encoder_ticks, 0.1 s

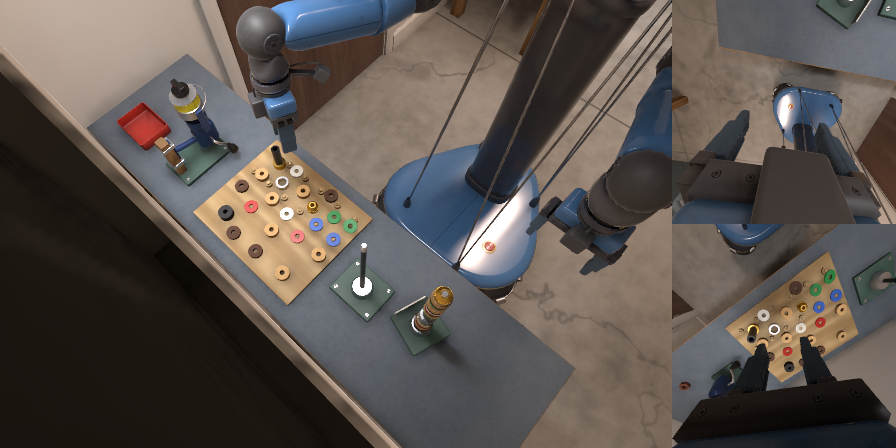R joints 12 9 99 8 -103 13, 501 -274 193, 11 12 -99, 38 91 15, 44. L joints 5 -14 125 0 -111 -5, 338 240 202, 0 0 -100, 0 -100 0, 94. Torso joints 802. Base. Camera 759 162 892, -25 -30 -92, -70 72 -5
2186,2148,3170,2143,879,2194,44,2109,1891,3470,2048,783,1987,94,802,0,0,2048

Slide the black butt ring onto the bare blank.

2196,2161,3131,2175,926,2284,44,2109,1891,3470,2048,783,1987,94,802,0,0,2048
